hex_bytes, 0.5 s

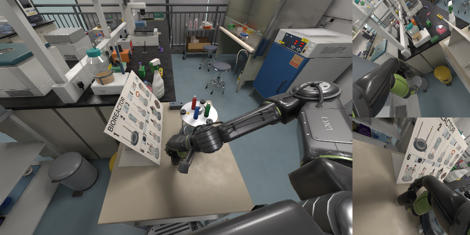R 0 500 255, 0 100 0, -81 0 58, 33, tips 16 24 124, 23 72 125, 5 72 125, -9 40 59, -21 39 53. L -476 157 208, -1 100 0, 25 0 -97, 32, tips 15 -23 124, 21 -71 125, 4 -70 125, -12 -71 121, -27 -72 109. Base. Head -15 46. Camera 581, 0 72 69, 100 0 0

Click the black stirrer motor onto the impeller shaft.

7087BF5108067F46EBCEF8008008008008008008008008007F480B7EF7F68197E5800800800800800800AA8800800800800800800800800800800800800800800800800800800800800
